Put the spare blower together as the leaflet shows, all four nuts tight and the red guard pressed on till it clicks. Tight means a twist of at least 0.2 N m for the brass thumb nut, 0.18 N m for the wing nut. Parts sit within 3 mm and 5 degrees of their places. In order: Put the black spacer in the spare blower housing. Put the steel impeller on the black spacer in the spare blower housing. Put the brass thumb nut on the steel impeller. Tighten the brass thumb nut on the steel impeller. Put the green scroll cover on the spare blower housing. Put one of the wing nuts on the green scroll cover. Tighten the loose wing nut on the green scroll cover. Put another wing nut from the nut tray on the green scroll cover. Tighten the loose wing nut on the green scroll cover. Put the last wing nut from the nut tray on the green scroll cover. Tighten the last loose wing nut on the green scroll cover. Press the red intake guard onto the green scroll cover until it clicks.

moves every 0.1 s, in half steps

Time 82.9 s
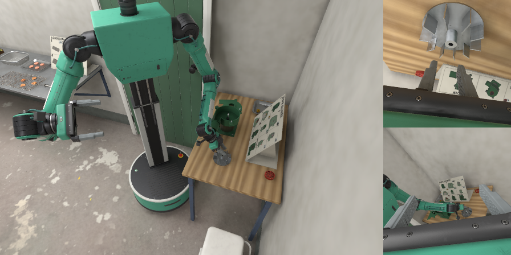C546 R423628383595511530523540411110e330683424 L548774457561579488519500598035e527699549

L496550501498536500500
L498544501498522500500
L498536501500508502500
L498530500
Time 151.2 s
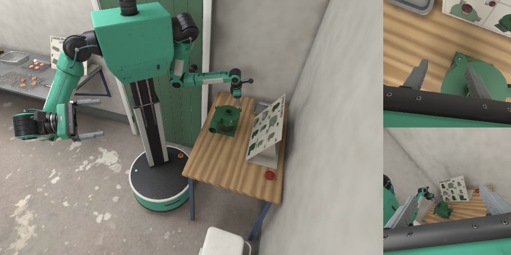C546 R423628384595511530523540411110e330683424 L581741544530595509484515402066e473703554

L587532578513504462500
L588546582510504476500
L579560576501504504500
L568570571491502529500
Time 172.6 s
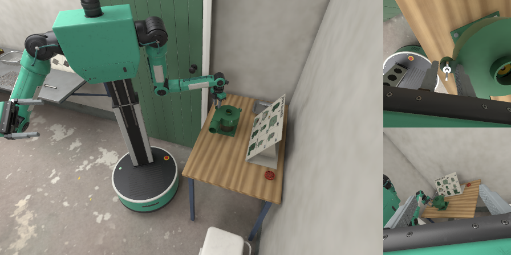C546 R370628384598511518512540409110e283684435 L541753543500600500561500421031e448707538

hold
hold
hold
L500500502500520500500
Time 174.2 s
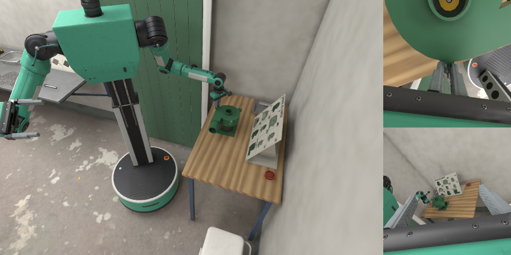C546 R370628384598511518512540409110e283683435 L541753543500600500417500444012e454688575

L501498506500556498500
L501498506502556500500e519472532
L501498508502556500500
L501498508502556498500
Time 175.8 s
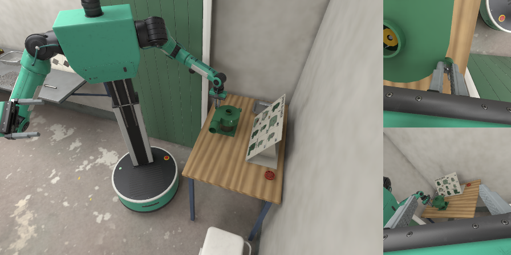C546 R370628384598511518512540409110e283683435 L541753543499600499409500541013e466672591

hold
L500500502500500500518
hold
hold
hold
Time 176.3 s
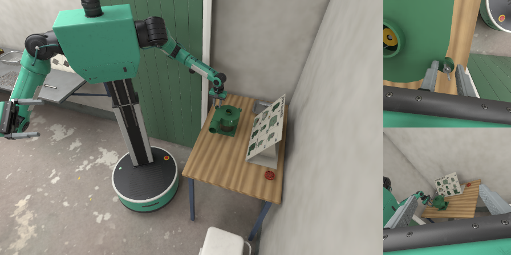C546 R370628384598511518512540409110e283684435 L541753543499600500409499541031e466672591

L500498502
L502482502500494500500
L504460502500488500500
L521454508500468496500
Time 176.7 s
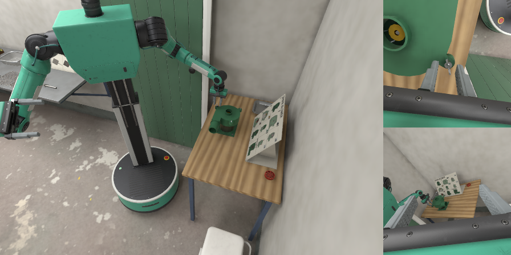C546 R370628384598511518512540409110e283684435 L542748543500600500406500534031e466671591

L543464515501442494500
L560480519501424488500e498544464
L566492519502418482500e495554453
L566498519500416478500e492556447
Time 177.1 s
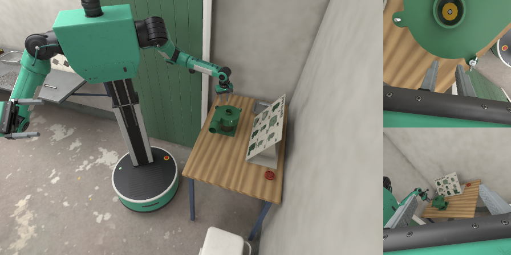C546 R370628384598511518512540409110e283684435 L555744546510599502403510479031e465678585

L564500521499416476500e490556443
L560502519495416473500
L560504519491416475500
L560508519486414478500
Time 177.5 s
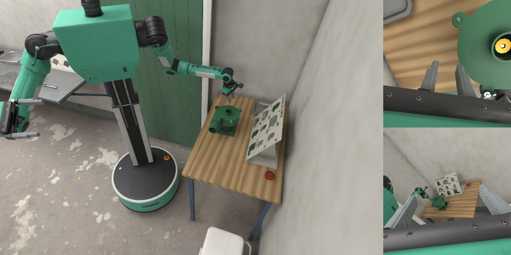C546 R370628384598511518512540409110e283683435 L566744550523597507430522432031e464690572

L560512519482410484500
L556516518479410492500
L553516516476412501500
L549520515475414507500
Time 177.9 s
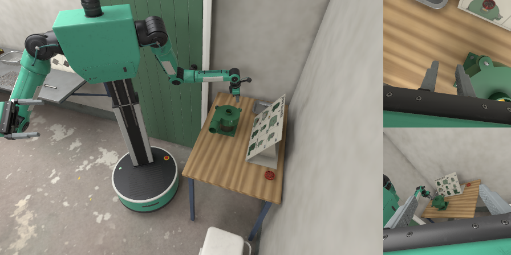C546 R370628384598511518512540409110e283683435 L578747553524597508488511401031e472699556

L547524513478416514500
L545528513482418518500
L543532513484416518500
L539542512486416517500
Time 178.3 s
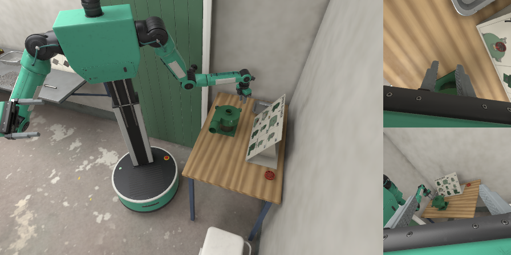C546 R370628384598511518512540409110e283683435 L589755557507600502555498417031e490699543

L535550510490418515500
L525548507495430512500
L515540506500448504500
L506526505502468500500
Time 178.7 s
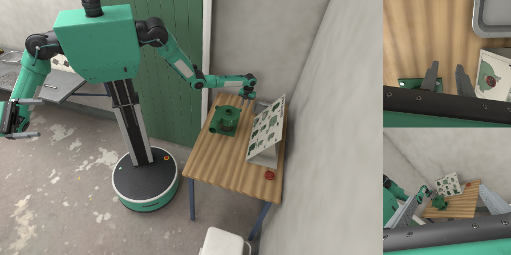C546 R370628384598511518512540409110e283684435 L594765558500600500587500451031e504694535

hold
hold
hold
hold
hold
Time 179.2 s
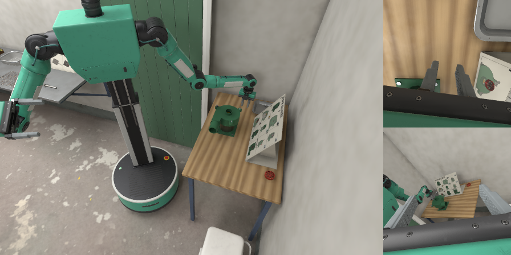C546 R370628384598511518512540409110e283684435 L594765558500600500588500453031e505694535

B500502500
B500509501
L500500502 B500522503
B500535504
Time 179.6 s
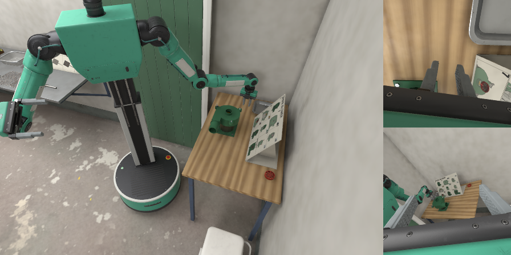C546 R375628385598510518513540409110e287683436 L599764560501600501588499453031e509694536

B500547505
B500555507
B500560507
B500562507
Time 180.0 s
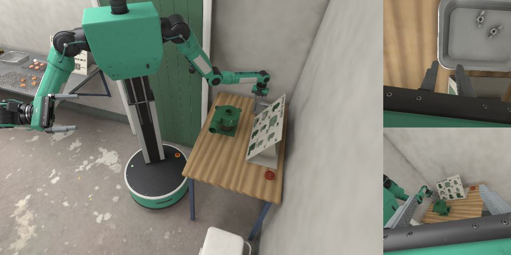C546 R403628392597511520514540409110e310684440 L623766571500600500589500455031e530694545

B500559507
B500554507
B500545505
B500533504
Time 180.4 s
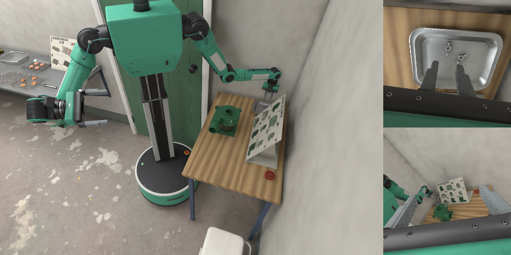C546 R426628398597511522516540410110e334684445 L642766581500600500590500456031e552694553

B500520503
hold
hold
hold
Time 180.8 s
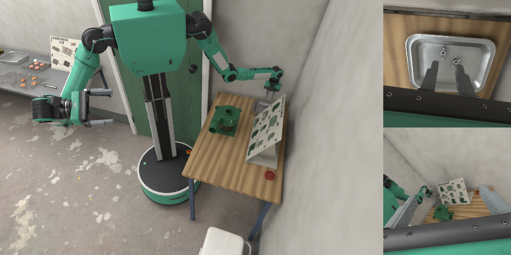C546 R428628398597511522516540410110e339684446 L644765582500600500590500457031e556694555

hold
hold
hold
hold
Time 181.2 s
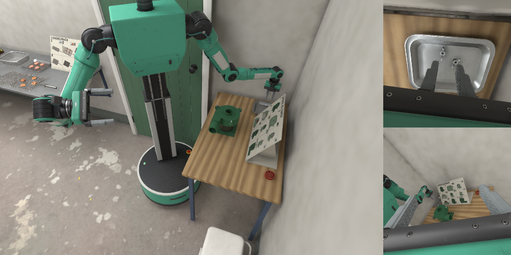C546 R429628398597511522516540410110e339684446 L645766583500600500590500457031e557694555

hold
hold
hold
hold
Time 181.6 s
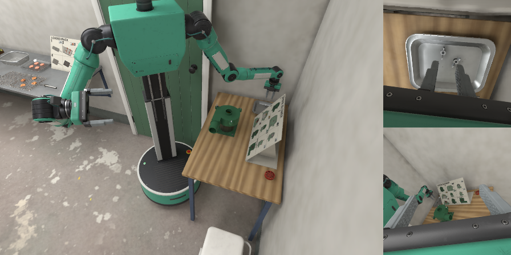C546 R428628398597511522516540410110e339684446 L645765582500600500590500457031e556694555

R500506502e500508498 L500506502e500508500
R498520502e500522498 L500520502e500522500
R498534502e500536498 L498534502e500536500
R496536501e500538498 L498534500e500540498
